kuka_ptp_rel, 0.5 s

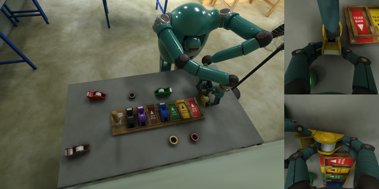R joints 92 12 -67 53 75 -95 53, 528 40 48, -2 -10 -100, 100 9 -3, 54, tips 0 -36 145, 12 34 146, -12 35 147. L joints 109 35 -114 124 -146 72 37, 454 40 39, 68 -7 -73, -11 -99 0, 38, tips 0 28 145, 12 -28 146, -12 -28 146. Torso joints 474. Base. Camera 872 -544 879, -49 12 -87, 18 98 3

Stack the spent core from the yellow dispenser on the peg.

R: PTP_REL {A1 0.98, A2 -4.78, A3 -0.24, A4 -13.61, A5 -0.86, A6 3.28, A7 -8.28}
R: GRIP(47.8)
R: SET_thumb({thumb_x 0.0, thumb_y -0.4, thumb_z -0.5})
R: SET_index({index_x 0.0, index_y -4.5, index_z -0.1})
R: SET_middle({middle_x 0.0, middle_y -4.6, middle_z 0.0})
L: PTP_REL {A1 0.02, A2 0.00, A3 0.01, A4 0.06, A5 0.00, A6 0.06, A7 0.03}
L: GRIP(23.6)
